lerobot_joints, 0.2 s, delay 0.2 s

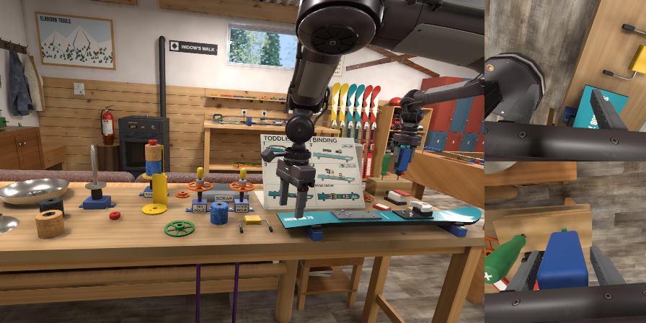R joints 101 36 -132 39 -73 33 -66, 608 -462 169, 0 1 -100, -31 -95 -1, 64. L joints 110 61 -126 106 -70 4 -145, 449 325 124, 0 0 -100, 99 -13 0, 68. Torso joints 783. Base. Camera -4 725 385, 85 -46 -24, -46 -88 6
{"right_j1.pos": 101.5, "right_j2.pos": 35.6, "right_j3.pos": -132.0, "right_j4.pos": 39.4, "right_j5.pos": -73.2, "right_j6.pos": 33.2, "right_j7.pos": -66.4, "right_grip.pos": 59, "left_j1.pos": 110.2, "left_j2.pos": 61.2, "left_j3.pos": -126.3, "left_j4.pos": 105.6, "left_j5.pos": -69.6, "left_j6.pos": 4.3, "left_j7.pos": -145.3, "left_grip.pos": 62, "t1.pos": 782.6, "forward.pos": 0.0, "left.pos": 0.0, "turn_left.pos": 0.0}

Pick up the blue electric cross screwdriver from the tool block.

{"right_j1.pos": 101.2, "right_j2.pos": 35.2, "right_j3.pos": -132.2, "right_j4.pos": 38.9, "right_j5.pos": -73.2, "right_j6.pos": 33.6, "right_j7.pos": -66.5, "right_grip.pos": 22, "left_j1.pos": 110.2, "left_j2.pos": 61.2, "left_j3.pos": -126.3, "left_j4.pos": 105.6, "left_j5.pos": -69.6, "left_j6.pos": 4.3, "left_j7.pos": -145.3, "left_grip.pos": 62, "t1.pos": 782.6, "forward.pos": 0.0, "left.pos": 0.0, "turn_left.pos": 0.0}
